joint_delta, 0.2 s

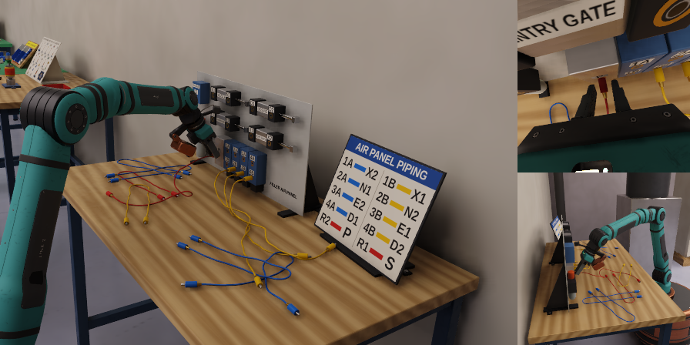R joints -45 17 84 -21 53 -139, 721 567 100, 53 12 -84, 22 -98 0, 28. Base. Camera 193 -1059 617, 38 87 -32, 92 -38 5

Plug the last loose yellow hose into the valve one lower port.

R496493501499507502500 B500500500
